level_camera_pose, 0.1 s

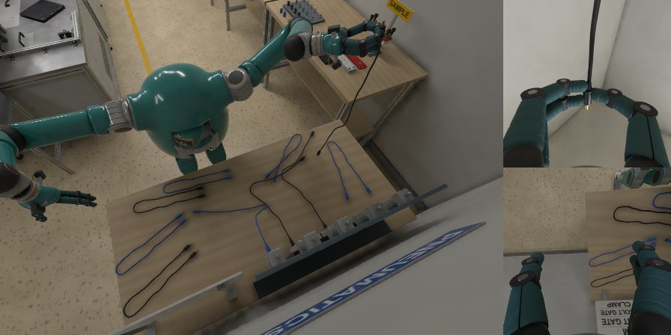R -579 719 222, 0 100 0, 92 0 40, 126, tips 0 -75 146, 12 74 147, -12 74 147. L 343 347 575, 87 -39 -30, 32 -1 95, 5, tips 0 13 130, 12 -7 131, -12 -11 131. Base. Camera 974, 2 88 47, 100 -2 0
R355680306500600500592500540126t500500500i500500500m500500500 L586587394587461470532499595005t500500500i500500500m500500500 B500500500

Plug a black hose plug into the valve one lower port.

L585589394587461470532499595000t500488493i500510495m500510495
